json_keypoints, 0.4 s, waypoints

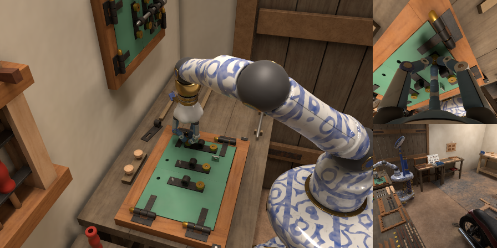R 508 -87 865, 0 0 -100, -92 -39 0, 10, tips 0 -14 148, 11 7 148, -11 5 147. Base. Camera 273 645 1557, 24 -73 -64, -95 -30 -1
{"arm": {"points": [508.6, -87.2, 984.9, 522.3, -81.5, 864.9, 494.4, -93.4, 864.9], "thumb": [0.0, -13.9, 148.1], "index": [11.3, 6.7, 147.7], "middle": [-11.3, 4.9, 147.3]}, "base": [0.0, 0.0, 0.000]}

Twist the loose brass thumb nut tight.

{"arm": {"points": [508.6, -87.1, 984.9, 511.2, -74.0, 864.9, 505.9, -100.9, 865.0], "thumb": [0.0, -12.2, 146.9], "index": [10.6, 5.5, 147.2], "middle": [-10.6, 5.6, 147.1]}, "base": [0.0, -0.1, 0.000]}
